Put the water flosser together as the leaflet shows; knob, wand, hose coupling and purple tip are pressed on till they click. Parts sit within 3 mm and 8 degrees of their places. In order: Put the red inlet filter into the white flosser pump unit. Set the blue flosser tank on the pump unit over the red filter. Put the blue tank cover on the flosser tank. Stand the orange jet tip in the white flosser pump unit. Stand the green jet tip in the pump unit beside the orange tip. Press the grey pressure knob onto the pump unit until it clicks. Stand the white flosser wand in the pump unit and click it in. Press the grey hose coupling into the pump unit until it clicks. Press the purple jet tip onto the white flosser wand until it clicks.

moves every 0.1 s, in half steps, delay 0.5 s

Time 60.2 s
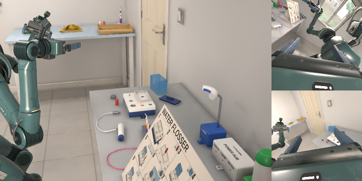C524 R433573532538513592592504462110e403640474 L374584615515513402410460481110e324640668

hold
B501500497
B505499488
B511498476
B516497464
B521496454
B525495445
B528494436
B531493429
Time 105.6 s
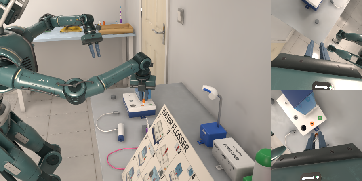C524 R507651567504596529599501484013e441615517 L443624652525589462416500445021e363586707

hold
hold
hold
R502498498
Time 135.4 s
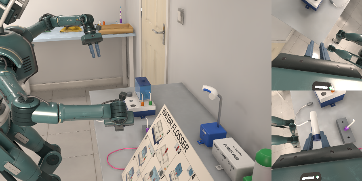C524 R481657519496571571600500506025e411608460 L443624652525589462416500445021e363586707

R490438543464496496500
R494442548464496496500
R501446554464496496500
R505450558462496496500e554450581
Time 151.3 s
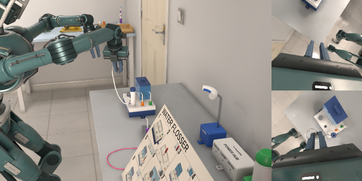C524 R480622584509593535597499476014e436572500 L443624652525589462416500445021e363586707

R512524505511538489500
R512524503511538489500
R512524503511536489500
R512524501509536490500e501486520
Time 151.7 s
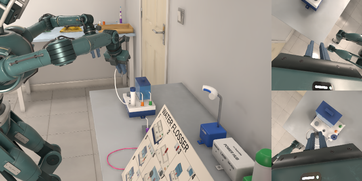C524 R484626586523588541587499451014e435572498 L443624652525589462416500445021e363586707

R512526501509538488500
R510526500509538488500
R510526498509538488500
R510524498507538486500
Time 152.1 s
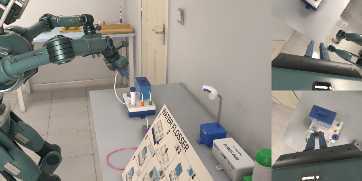C524 R487631588540582540571499430014e435571498 L443624652525589462416500445021e363586707

R510524498505538486500
R508524498505538486500
R508524496503538484500
R506526494503536484500
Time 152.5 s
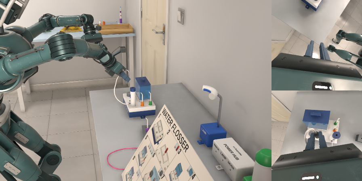C524 R489637588559574532548499412014e436570504 L443624652525589462416500445021e363586707

R506528494501536484500
R506532492501536486500e509526560
R504538494499534486500
R502540496500526490500
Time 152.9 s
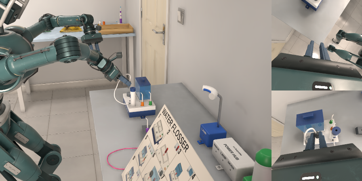C524 R491641588572567519526499403014e439574510 L443624652525589462416500445021e363586707

R500538496500516494500
R500524496500508496500
hold
hold
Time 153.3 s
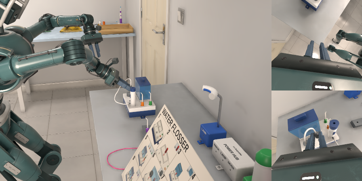C524 R492647586581558499499500400014e441579521 L443624652525589462416500445021e363586707

R500500500
hold
R502504500
R504510500498500500500
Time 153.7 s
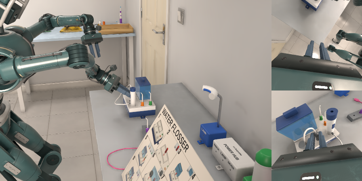C524 R492655586584553488486500401014e442586528 L443624652525589462416500445021e363586707

R504512500
R500512500
R500512500
R500512500
R500512500
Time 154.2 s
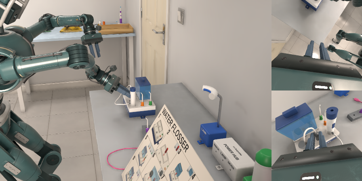C524 R492655586584553488486500401014e442586529 L443624652525589462416500445021e363586707

R500516500
R500518500
R502518500
R502522500
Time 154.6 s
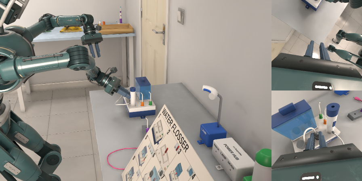C524 R493657586584553487486499401014e442588529 L443624652525589462416500445021e363586707

R502526498500500504500
R502530498
R502534498
R502534498
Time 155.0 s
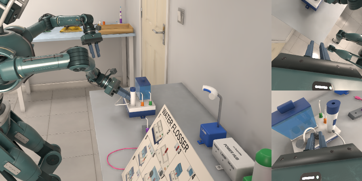C524 R493659586585552487486499401014e442589530 L443624652525589462416500445021e363586707

R502536498
R502542498
R502546498
R502552498
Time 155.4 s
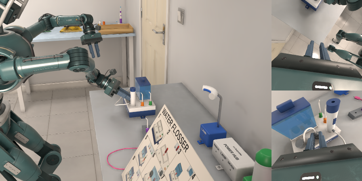C524 R493660586585551487485499401014e442590530 L443624652525589462416500445021e363586707

R502556498
R504506500500500502500
hold
hold
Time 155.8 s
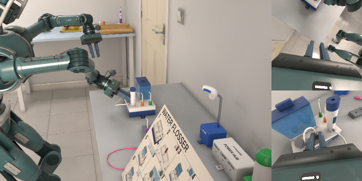C524 R493660586586549487485499401015e442591531 L443624652525589462416500445021e363586707

hold
hold
hold
R504500502
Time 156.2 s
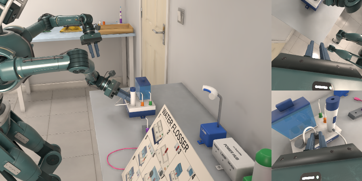C524 R493660586587547486485499401014e442592531 L443624652525589462416500445021e363586707

R504498502
R504496502
hold
hold
R500500500500500500500
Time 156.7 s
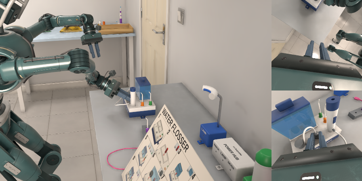C524 R493660586587548486484499401014e442591531 L443624652525589462416500445021e363586707

hold
hold
hold
R500500500500500500511
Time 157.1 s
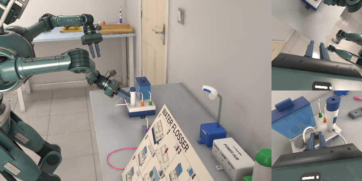C524 R493660586586549486484499401014e442591531 L443624652525589462416500445021e363586707

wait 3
R494496502
R482484503
R466472506
R454464508
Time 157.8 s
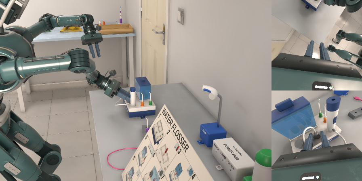C524 R493660586586549486484499401025e442591531 L443624652525589462416500445021e363586707

R440460511
R428452512
R422448512500498500500e493464510
R424448508e491462512
R434454493500500502500
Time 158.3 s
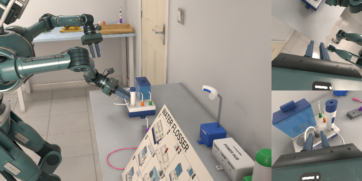C524 R489657586586549486484499401025e442589531 L443624652525589462416500445021e363586707

R446462463500498506500
R465470432500496510500
R485478409501494516500
R505486398503494520500
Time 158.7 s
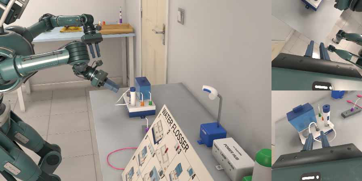C524 R475647589586549487485499401025e441583532 L443624652525589462416500445021e363586707

R523494395503494522500e469482351
R535500400501492522500
R545502406501492522500
R556506409501492522500
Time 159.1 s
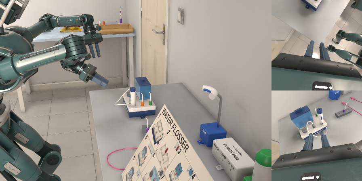C524 R463638580584554489488499401025e440575518 L443624652525589462416500445021e363586707

R564510413501494520500e445516403
R568516421501492520500e455516432
R573520428499492522500
R577526432499492522500
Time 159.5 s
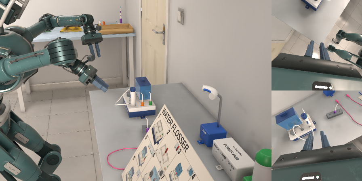C524 R467637560576565494492499400025e434573495 L443624652525589462416500445021e363586707

R579532438499492522500
R579540446499492520500
R576550458499492518500
R567554469499494514500
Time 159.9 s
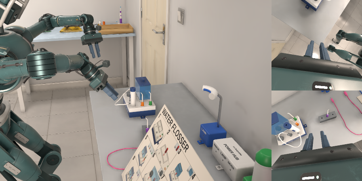C524 R479639542565576498498500400025e423577473 L443624652525589462416500445021e363586707

R547548482e523514525
R526536495500498502500e517508519
R510518500
hold
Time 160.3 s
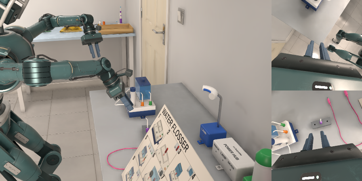C524 R496646528551586501503499400025e422581471 L443624652525589462416500445021e363586707

hold
hold
R506518502
R512536501
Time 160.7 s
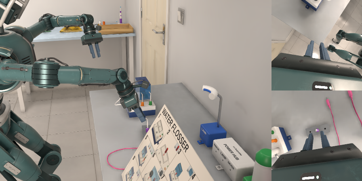C524 R507656524545589502506499400025e427584476 L443624652525589462416500445021e363586707

R516546501
R516544501500500498500
R512536501
R508526502
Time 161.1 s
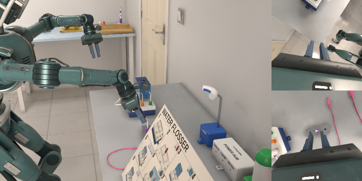C524 R507657524545589502507499400025e427584476 L443624652525589462416500445021e363586707

R506512502
hold
hold
R498500500500500500475
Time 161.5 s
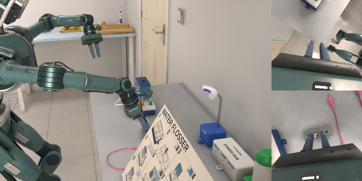C524 R510666524546589502507499400025e430588479 L443624652525589462416500445021e363586707

hold
R500500498
hold
hold
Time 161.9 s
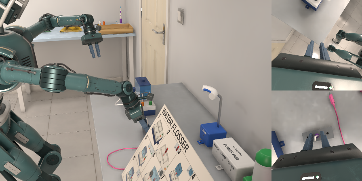C524 R511668524546589502507499400025e431590480 L443624652525589462416500445021e363586707

hold
R500496500
R500480500
R498462504
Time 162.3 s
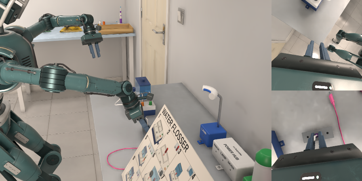C524 R511668524546589502507499400012e431590480 L443624652525589462416500445021e363586707

R495450514498498500500
R490442531
R483436553500494500500e503466514
R478432571500492500500e505462522
R474436579500492502500e509464530 L500500500
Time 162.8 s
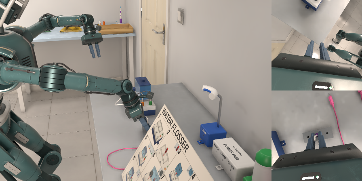C524 R511666524546589502507499400012e431590480 L443624652525589462416500445021e363586707

R472438583500492502500
R472440585500492500500
R472444587500492500500
R472446587500492500500
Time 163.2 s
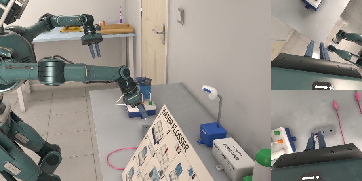C524 R509653532546589503510498400012e430584480 L443624652525589462416500445021e363586707

R470450590500492500500
R472460583500492500500e509472552
R478472573e506476550
R486494547
